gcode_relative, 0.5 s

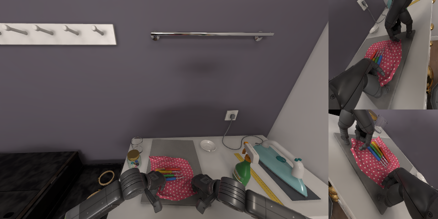R 380 -140 239, 0 0 -100, 90 44 0, 15, tips 15 26 124, 15 69 125, 6 43 74, -10 40 66, -22 39 60. L 381 42 242, 0 -1 -100, -78 63 0, 18, tips 15 -24 124, 15 -70 125, 6 -44 74, -10 -40 66, -22 -39 60. Base. Camera 92 3 822, 90 4 -44, 4 -100 0

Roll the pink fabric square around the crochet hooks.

T1 G91 G1 X1.9 Y7.4 Z27.5 A0.0 B0.0 C-0.8 S13.2
T1 M100 (index) 0.2 -1.1 -0.3
T2 G91 G1 X6.7 Y1.2 Z28.9 A0.0 B0.0 C-0.2 S17.8
